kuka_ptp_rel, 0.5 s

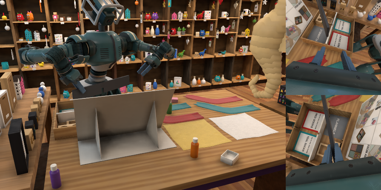R joints 98 80 -92 83 -58 94 -85, 420 -423 227, -1 52 -85, 100 3 0, 9. L joints 76 30 -68 95 -63 75 -53, 418 -18 238, -30 -69 -66, -92 40 0, 50. Torso joints 345. Base. Camera 1345 -959 560, -66 68 -33, 72 70 -1

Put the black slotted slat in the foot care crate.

R: PTP_REL {A1 -1.13, A2 -6.18, A3 -4.66, A4 -3.18, A5 0.11, A6 3.39, A7 -16.19}
R: GRIP(0.3)
